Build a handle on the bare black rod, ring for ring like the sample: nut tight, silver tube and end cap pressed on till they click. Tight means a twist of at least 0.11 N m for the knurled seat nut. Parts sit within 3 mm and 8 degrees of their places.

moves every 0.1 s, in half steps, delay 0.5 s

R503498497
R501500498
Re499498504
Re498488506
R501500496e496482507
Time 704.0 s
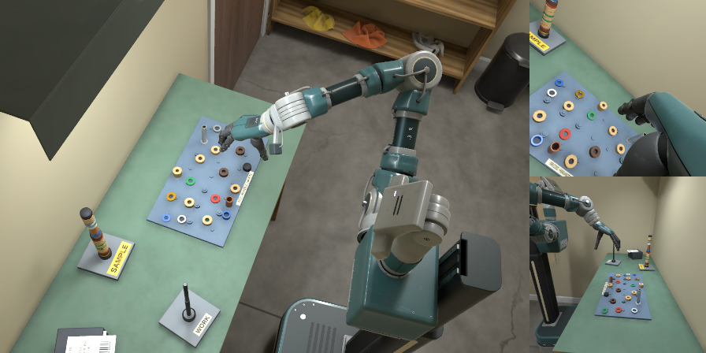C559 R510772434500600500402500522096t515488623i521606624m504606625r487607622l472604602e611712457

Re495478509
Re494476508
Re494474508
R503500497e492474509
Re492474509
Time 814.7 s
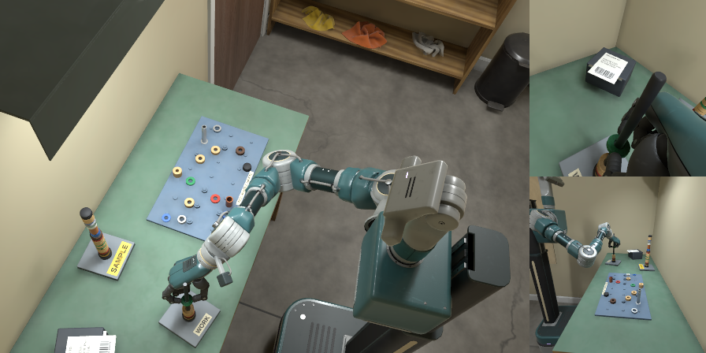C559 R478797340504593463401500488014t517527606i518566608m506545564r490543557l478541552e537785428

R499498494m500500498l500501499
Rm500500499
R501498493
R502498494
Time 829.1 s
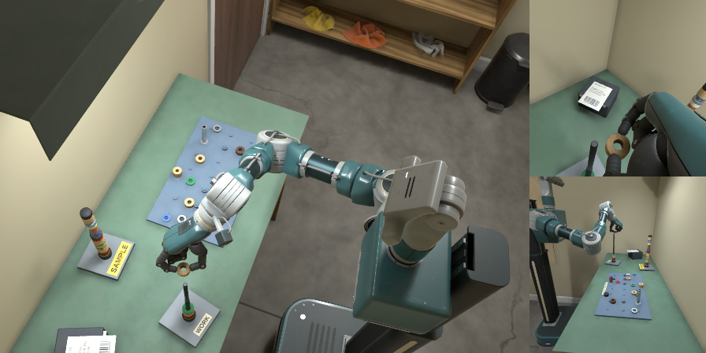C559 R477763347505591460401500488014t517526607i517566608m507545563r490542556l478542551e529766431

R504512480
R504518493e503506503
R501528498i502492496r499501500
R501536498
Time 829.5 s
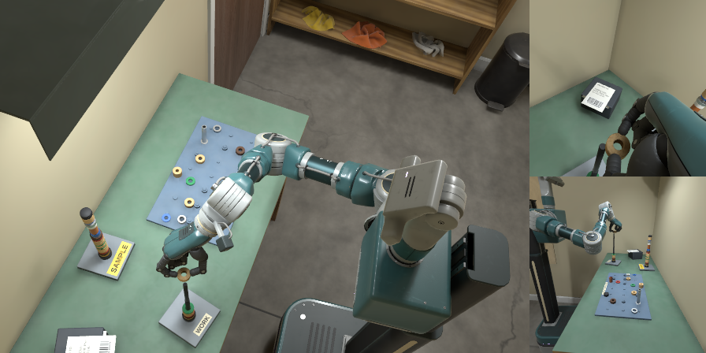C559 R478763343505591459401500488014t517526607i517566608m507545563r490542556l478542551e528766429

R503552497
R503566497
R503580497
R501582498
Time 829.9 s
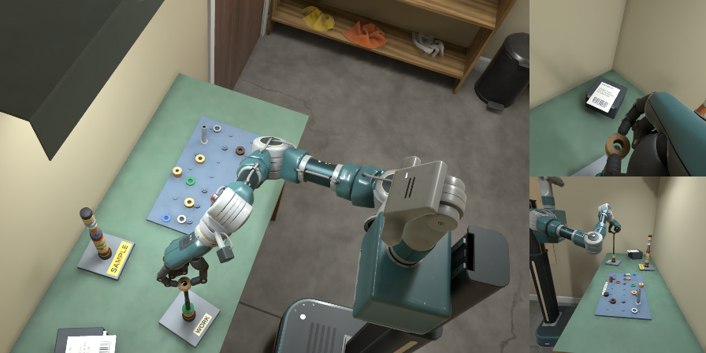C559 R478766340505591460401500488014t517526607i517566608m507545563r490542556l478542551e527767427

R501572498
R501558498
R503542497
R503530497
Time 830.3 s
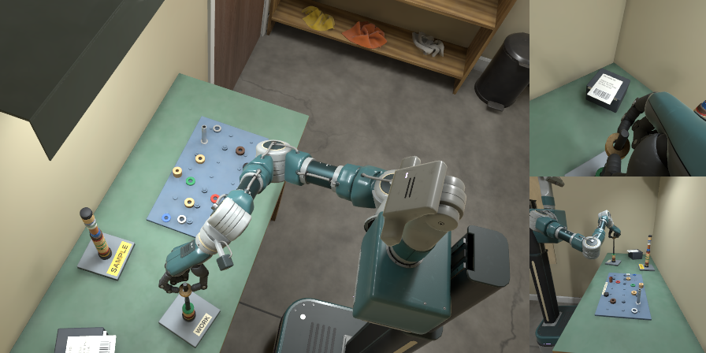C559 R478778340505591460401500488014t517526607i518566608m507545563r489543556l478542551e530773428

R501514498
hold
hold
hold
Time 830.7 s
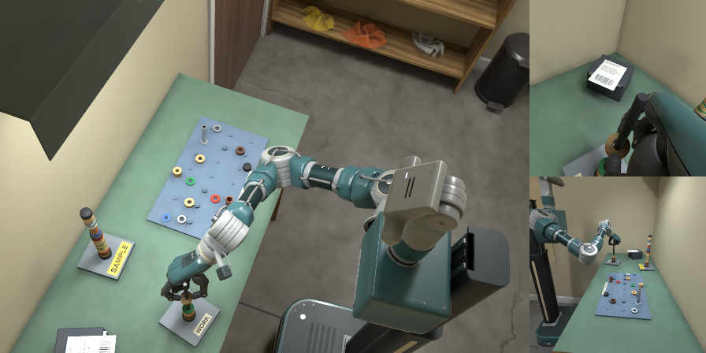C559 R478793340505591460401500488014t517526607i518566608m507545563r489543556l478542551e535781430

R501510498
R501522498
R503538497
R503548497e516516506
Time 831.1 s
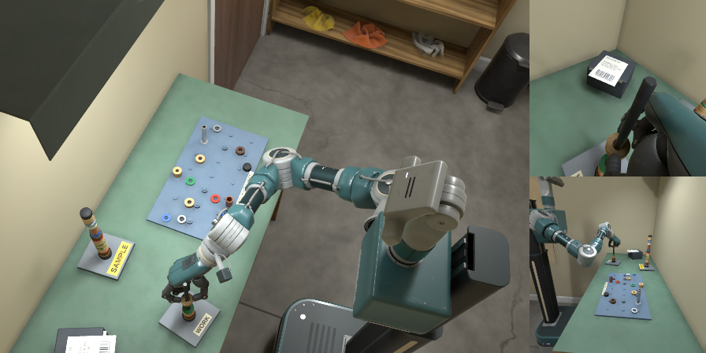C559 R478795340505591460401500488014t517526607i518566608m507545563r489543556l478542551e537784430

R503552497
R501544498
R501532498
R501520498t500503499i501494498
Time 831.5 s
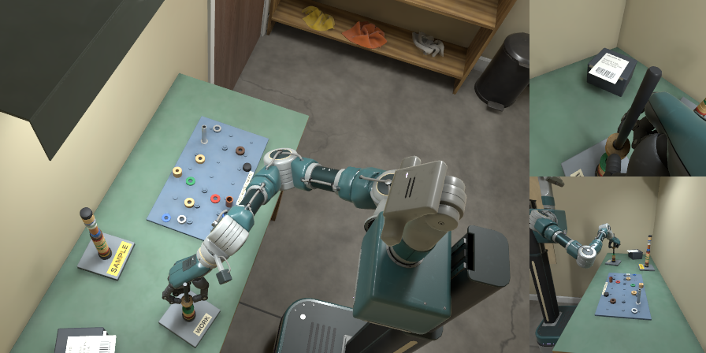C559 R478798340505591459401500488014t517526607i518566608m507545563r489543556l478542551e538785430

R501510498t500501499i500498499
R503504497t500499500i500501500
Rt500498500
Rt500498500i500502500
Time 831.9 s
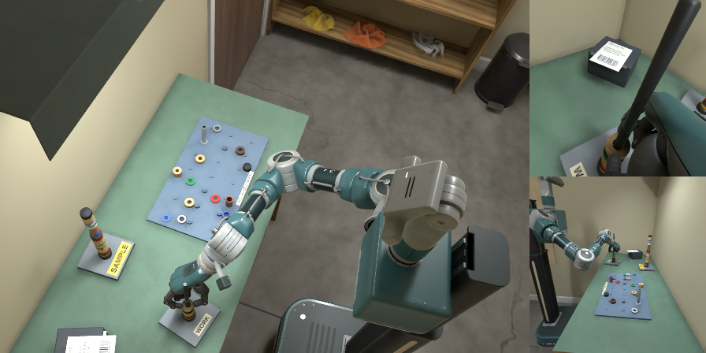C559 R478808340505591459401500489014t517526607i518566608m507545563r489543556l478542551e541788430

Rt500497500i500502500
Rt499496500i499504500
Rt499498500i499504500m500499504r500498502l500499501
Rm500499506r500499504l501498505
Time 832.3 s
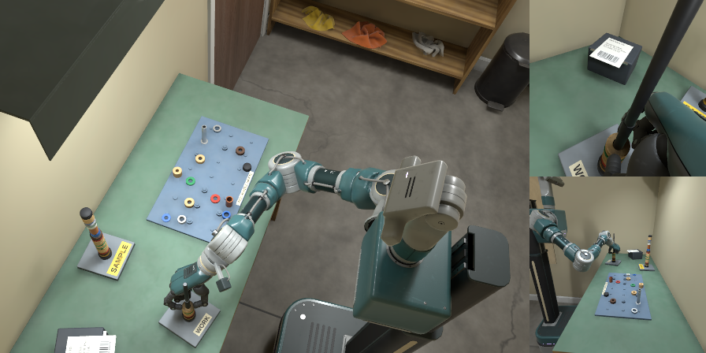C559 R478810340504591460401500489016t517525607i518567608m507545563r489543556l478542551e542790430

Rm500500506r501497505l500499504
Rm500500506r500499506l500499503
Rm500500505l500500502
Rm500500504r500501503
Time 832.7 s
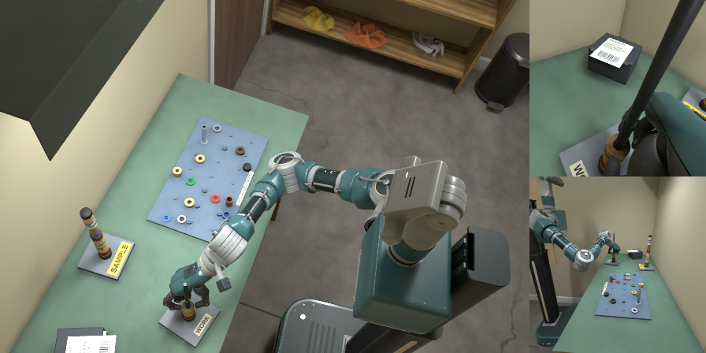C559 R478810340505591460401500489021t517521607i518570608m507545563r489543556l478542551e542790430

Rr500500502l501500502
Rr500500502
R502498501l500500502
R498494512l500500502
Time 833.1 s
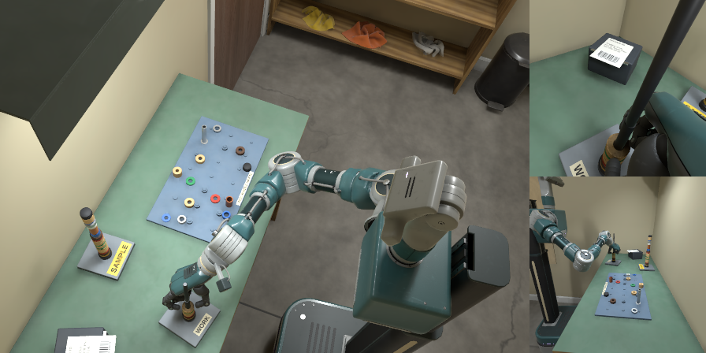C559 R478810340505591459401500489022t516521607i517572608m507544571r490540563l478540556e542790430

R497488526t500498499i499502499
R496482546
R494482563500506500500
R493492583500518500500t500499500
R496504596500532500500
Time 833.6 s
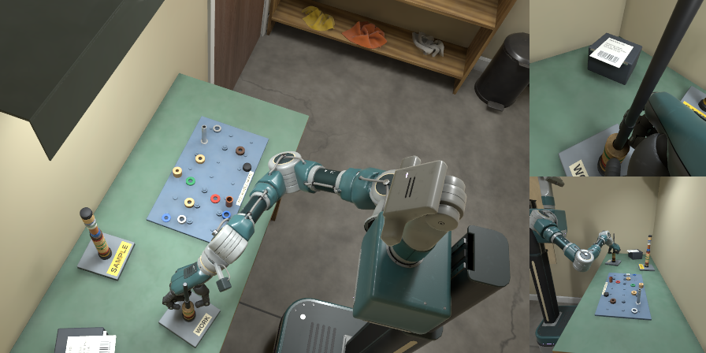C559 R478810340505591460401500489022t516521607i517572608m506544574r490540566l478540558e542790430

R495512603500540500500e553498549
R494514604500544500500e551496545
R494514604501544498500e550496539
R495516605501544498500e550496534
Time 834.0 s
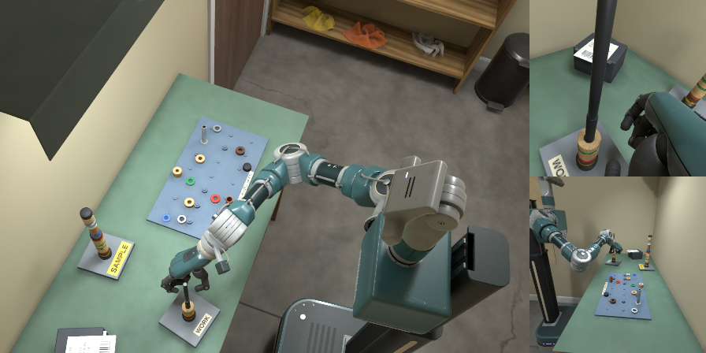C559 R477807351503591459400500492025t516520606i516574607m506544574r490540566l478540559e545787437

R494514604502546501500e547496531
R495516605502546501500e542496527
R495514603500544500500e538494524
R494514604501544498500
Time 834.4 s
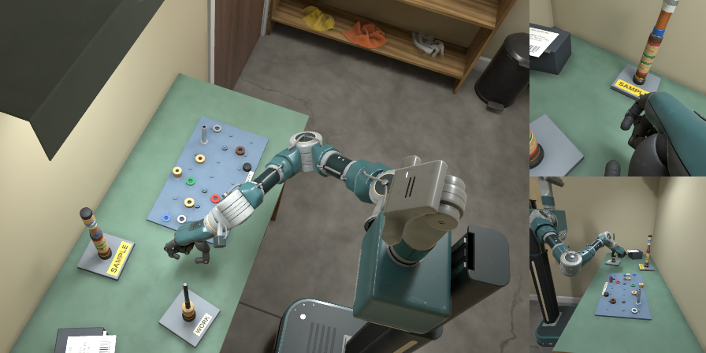C559 R475809373491591460402500521025t516519606i516574607m506544574r490540566l478540559e556787447

R494514604501544498500
R495514603502544501500
R495518603502544501500
R495520600502544501500e515496507
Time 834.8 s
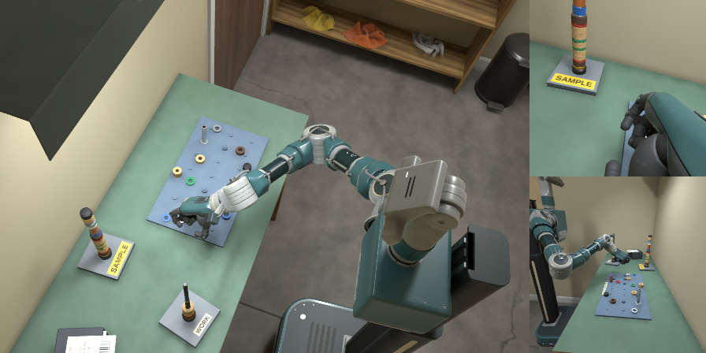C559 R474813396479591465414500551025t516519606i516574607m506544574r490540566l478540559e566786453

R496530593501544498500e507500504
R495536581501540498500e503506497
R495534556501530498500
R497526534502520501500
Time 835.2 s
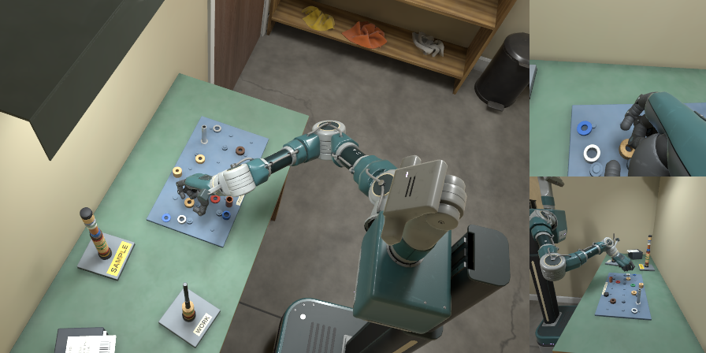C559 R472816419469591473434500575025t516519606i516574607m506544574r490540566l478540559e573785457

R501514514502510501500
hold
hold
hold
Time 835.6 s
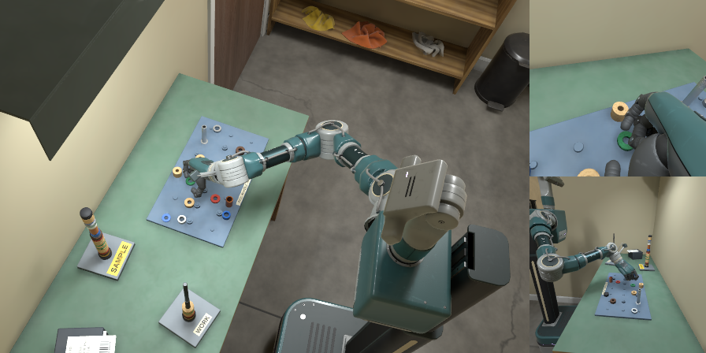C559 R471822438463591483459501591025t516519606i516574607m506544574r490540566l478540559e575785457

hold
R502504504501500506500
R504510508501500508500
R504516514501500511500
R503520513500500513500t500502500i500497500
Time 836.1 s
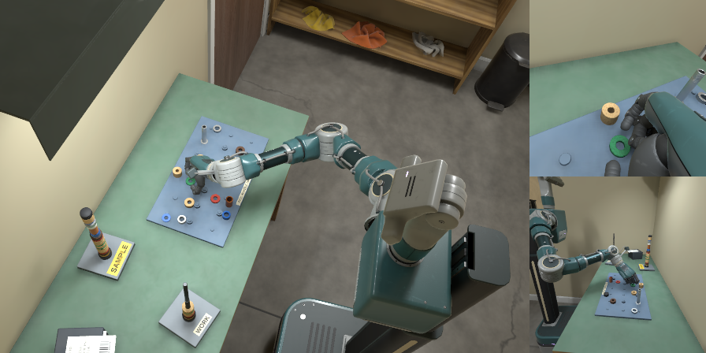C559 R471825441462591486465500594025t516519606i516574607m506544574r490540566l478540559e575787456

R501522508t501507500i501492500
R502520501t501511500i501490500
R500512497i500495500
Rt500504500i500498500
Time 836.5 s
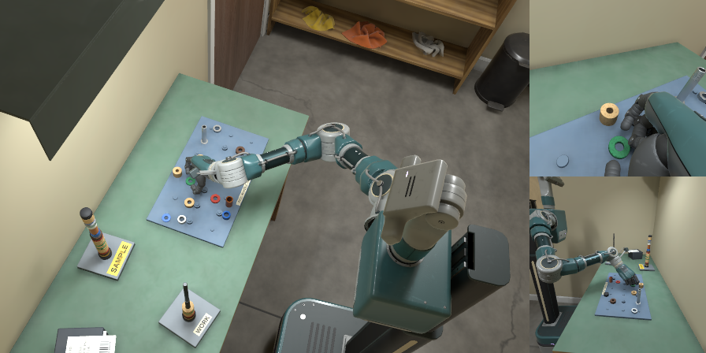C559 R471827443458590486465499594025t516519606i516574607m506544574r490540566l478540559e577787457

R501504498500500500500t500498499i500498499
R501504498t500498499i501496499m500500498r500500497l501500498
Rm500500497
Rt500503500i500496500m500500497r500500497l501500497
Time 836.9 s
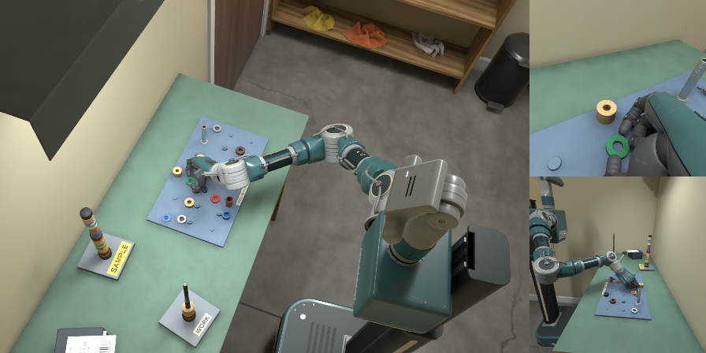C559 R470831444454588486465497594014t517526606i517567607m507544574r490540566l478540559e580789457

Rt500504499i500497500m500500497r500500497
Rm500500497l500500498
R503500497m500500497r500501498l500501498
R501492498i501496499
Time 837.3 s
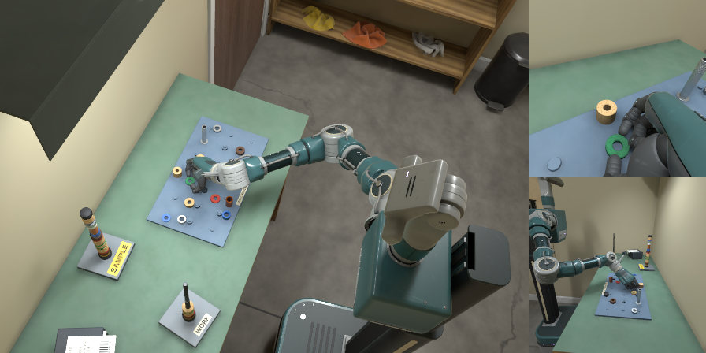C559 R470831445454588486465497594015t517524606i518566607m507544573r490540564l479540558e580789457

R501480498500498500500
R500460497500494500500
R501444493500486500500i501494498m500500499r500501498l500500499
R503432471501476498500t500503498i501493497m500500498l500500498e502464523
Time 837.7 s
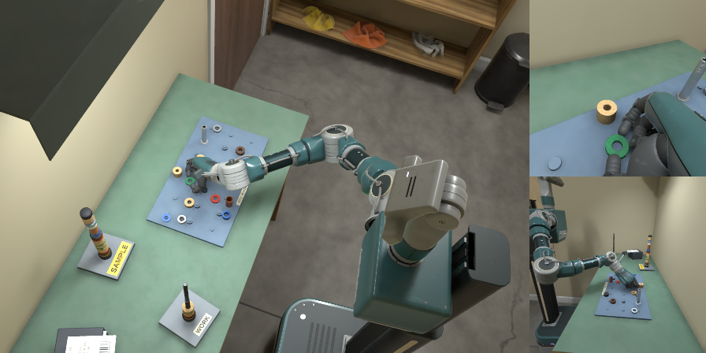C559 R470831444454588486465497594014t517526607i517566607m507544569r490540561l479540556e580789457

R505428447501470498500t499501499i500495498m500500497r500501498
R508430425501466498500t499500499i500496498m500500499
R506436414501466498500
R506438409501466498500t500501499m500500501l500500501
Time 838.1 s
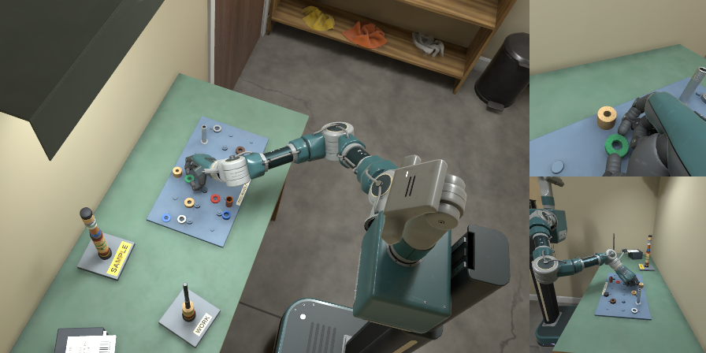C559 R470825444454588484462497593014t517526606i518566608m507544567r490541560l479541555e580787458

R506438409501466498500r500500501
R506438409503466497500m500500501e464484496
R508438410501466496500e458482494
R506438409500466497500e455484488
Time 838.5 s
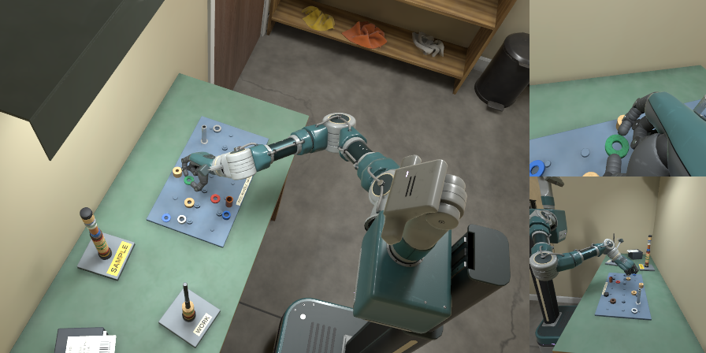C559 R471811432460588476443497582014t517526606i517566608m507544565r490542558l478541553e579781461

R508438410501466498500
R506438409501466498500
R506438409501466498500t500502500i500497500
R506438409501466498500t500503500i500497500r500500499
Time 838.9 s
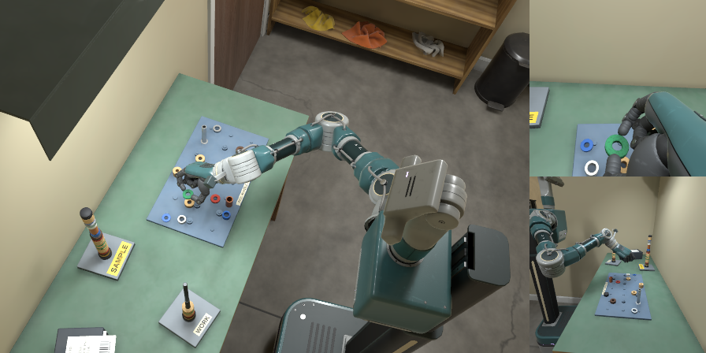C559 R473797411469589468423497564014t517525606i517566608m507544566r490542559l478541554e570778460

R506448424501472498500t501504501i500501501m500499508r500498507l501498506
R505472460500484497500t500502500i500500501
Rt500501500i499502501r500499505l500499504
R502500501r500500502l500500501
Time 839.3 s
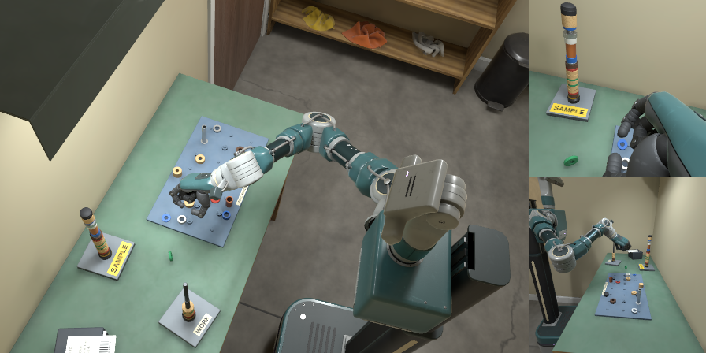C559 R474786394478590462411497546012t517527606i518563606m507544566r490542559l478541554e562776457

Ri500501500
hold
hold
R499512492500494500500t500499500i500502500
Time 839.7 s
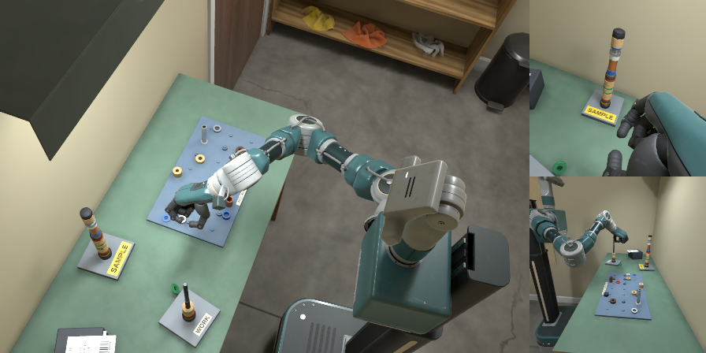C559 R475778382486591460405499531007t518530606i518562608m507543573r490540565l479539559e551773452

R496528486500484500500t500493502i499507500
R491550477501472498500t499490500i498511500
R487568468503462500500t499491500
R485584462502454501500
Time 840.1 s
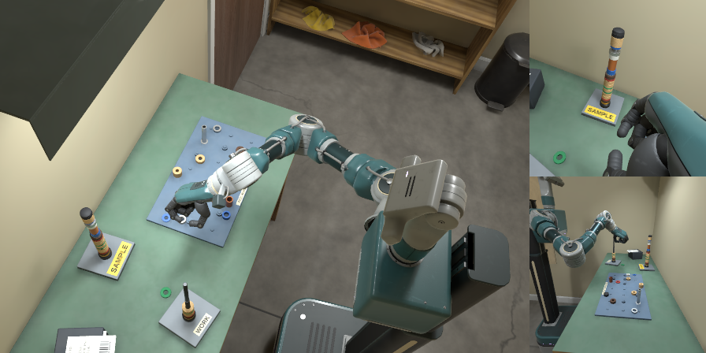C559 R475778383486590460405499531008t517530606i518563608m507543574r490540566l479539559e552773452

R485590459500450500500
R483592457500450500500
R482594456500450500500
R482592453502448501500
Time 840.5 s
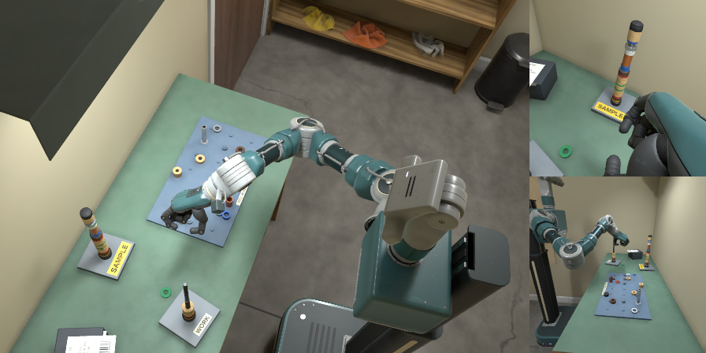C559 R473787378494591459401499513022t517521606i516573608m507543574r490540566l479539559e553777450

R481588451502448501500
R481578448502452501500
R481566448500458500500
R485546456500468500500
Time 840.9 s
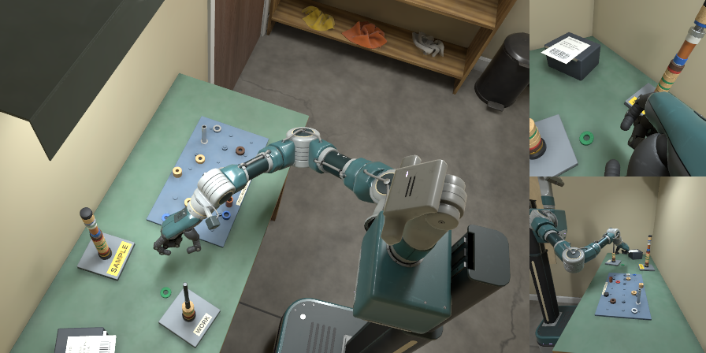C559 R470804371507591459402500481024t516520606i516574608m507543574r490540566l479539559e552782447

R489528470502478501500
R496512483
hold
R501500498500500500500
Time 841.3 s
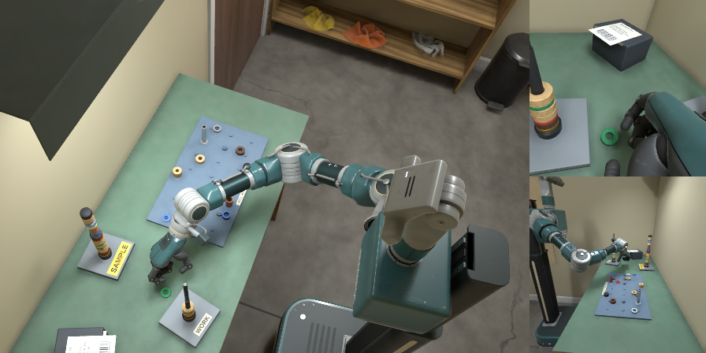C559 R466822361521591465415500448024t516520606i516574608m507543574r490540566l479539559e546787437

hold
hold
hold
R500502497
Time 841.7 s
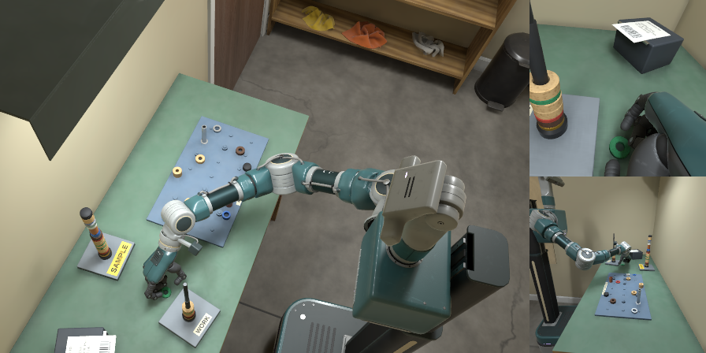C559 R464827356526591469423500437024t516520606i516574608m507543574r490540566l479539559e540788428

R500506497
R498510496
R497510497
R497510497
R497510497
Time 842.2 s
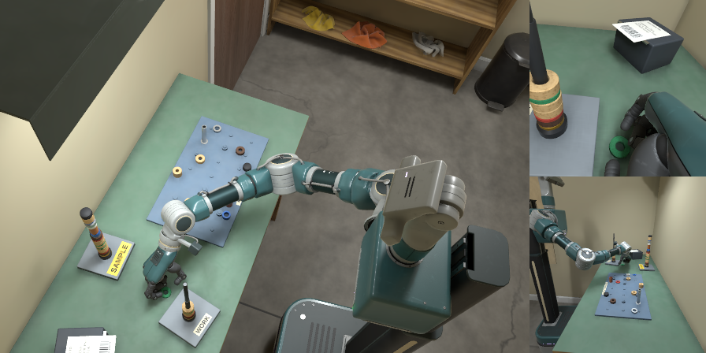C559 R464828356526591469423500436024t516520606i516574608m507543574r490540566l479539559e540788428

R498510496
R498508496
R497508495
R497510495
